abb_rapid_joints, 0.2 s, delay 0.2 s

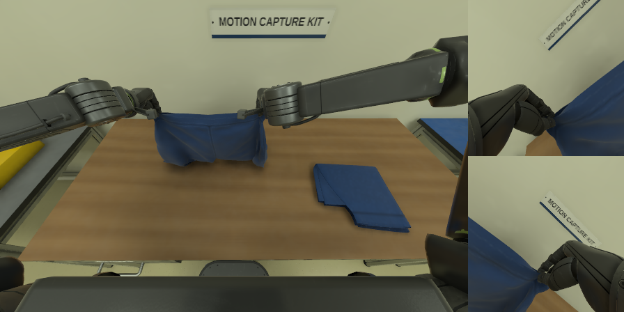R joints 122 34 -118 123 -135 70 -77, 542 -81 1140, 36 0 -93, 93 0 36, 0, tips 12 34 104, 18 43 106, 2 40 106, -10 38 102, -24 40 92. L joints 105 69 -99 127 43 -63 71, 541 243 1141, 36 0 -93, -93 0 -36, 0, tips 13 -33 104, 19 -44 106, 4 -41 106, -11 -38 103, -24 -40 92. Torso joints 776. Base. Head 0 52. Camera 130 1 1440, 62 0 -79, 0 -100 0
T_ROB_R: MoveAbsJ [121.6,33.9,-117.9,122.9,-134.6,70.5,-76.9], vmax, fine, tool0;
T_ROB_R: g_MoveTo 0.0;
T_ROB_R: Set_thumb [12.4,34.2,103.9];
T_ROB_R: Set_index [18.2,43.0,105.7];
T_ROB_R: Set_middle [1.6,40.4,105.6];
T_ROB_R: Set_ring [-10.4,38.2,102.1];
T_ROB_R: Set_little [-23.7,40.0,91.8];
T_ROB_L: MoveAbsJ [104.6,68.8,-99.1,127.2,43.0,-63.4,71.3], vmax, fine, tool0;
T_ROB_L: g_MoveTo 0.0;
T_ROB_L: Set_thumb [13.3,-32.7,104.1];
T_ROB_L: Set_index [18.7,-43.8,106.0];
T_ROB_L: Set_middle [4.3,-40.9,106.4];
T_ROB_L: Set_ring [-10.6,-38.4,102.6];
T_ROB_L: Set_little [-23.6,-40.3,91.6];
Set_torso [776.1];
Set_base [0.0,0.0,0.0];
Set_head [0.0,51.6];

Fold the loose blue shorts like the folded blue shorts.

T_ROB_R: MoveAbsJ [121.1,27.2,-121.1,126.3,-134.6,72.9,-67.6], vmax, fine, tool0;
T_ROB_R: g_MoveTo 0.1;
T_ROB_R: Set_thumb [17.4,63.9,86.9];
T_ROB_R: Set_index [15.3,23.9,96.3];
T_ROB_R: Set_middle [4.3,31.3,100.0];
T_ROB_R: Set_ring [-10.3,37.9,102.0];
T_ROB_R: Set_little [-23.5,40.5,91.8];
T_ROB_L: MoveAbsJ [101.7,76.6,-101.6,131.8,41.3,-60.9,69.5], vmax, fine, tool0;
T_ROB_L: Set_thumb [16.9,-63.4,87.9];
T_ROB_L: Set_index [15.7,-23.7,96.0];
T_ROB_L: Set_middle [4.4,-30.0,100.5];
T_ROB_L: Set_ring [-10.6,-38.5,102.6];
T_ROB_L: Set_little [-23.5,-40.3,91.6];
Set_base [-0.2,0.0,0.0];
Set_head [-0.1,51.6];
